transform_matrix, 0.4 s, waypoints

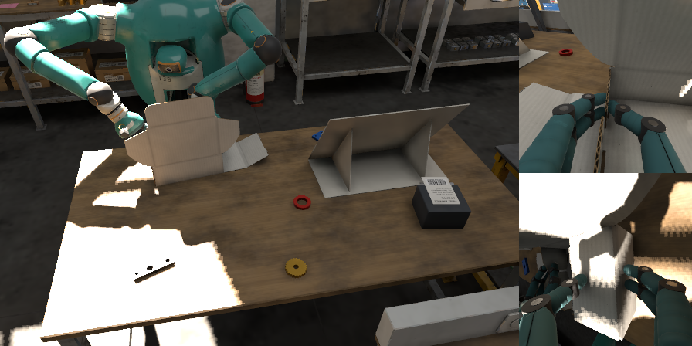R 510 -90 85, 21 53 -82, 10 -85 -52, 52, tips 0 -35 145, 12 33 147, -12 35 146. L 495 117 52, 87 20 -44, 22 -98 -2, 0, tips 0 9 145, 12 -5 146, -12 -5 147. Base. Camera 1594 70 902, -74 13 -66, 17 99 0
right matrix: 0.971 0.103 0.213 0.510 -0.027 -0.847 0.532 -0.090 0.236 -0.522 -0.820 0.085; gripper: 0.052; thumb: 0.000 -0.035 0.145; index: 0.012 0.033 0.147; middle: -0.012 0.035 0.146
left matrix: 0.439 0.217 0.872 0.495 0.077 -0.976 0.204 0.117 0.895 -0.022 -0.445 0.052; gripper: 0.000; thumb: 0.000 0.009 0.145; index: 0.012 -0.005 0.146; middle: -0.012 -0.005 0.147
base: 0.000 0.000 0.000

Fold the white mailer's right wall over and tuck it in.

right matrix: 0.961 0.105 0.256 0.510 0.015 -0.944 0.329 -0.082 0.276 -0.312 -0.909 0.071; gripper: 0.051; thumb: 0.000 -0.035 0.146; middle: -0.012 0.034 0.146
left matrix: 0.406 0.237 0.882 0.497 0.043 -0.970 0.241 0.118 0.913 -0.060 -0.404 0.044; thumb: 0.000 -0.012 0.133; index: 0.012 0.013 0.137; middle: -0.012 0.011 0.138
